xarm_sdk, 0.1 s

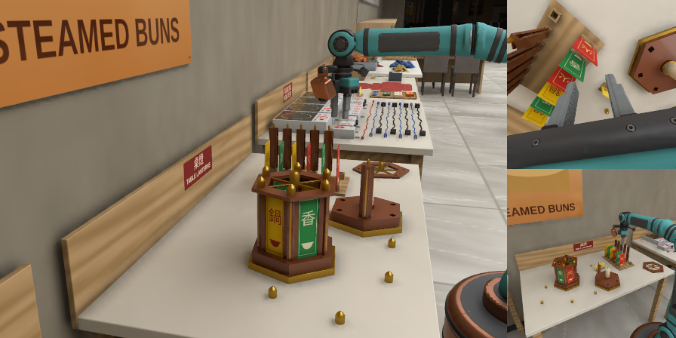R 685 -3 271, 0 0 -100, -83 55 0, 38. Camera 417 1602 580, 32 -90 -29, -94 -33 0
arm.set_servo_cartesian([684.9, -3.4, 270.5, 179.9, 0.1, -123.4])
arm.set_gripper_position(294)

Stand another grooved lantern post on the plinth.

arm.set_servo_cartesian([704.9, -49.4, 270.2, 179.9, 0.0, -143.9])
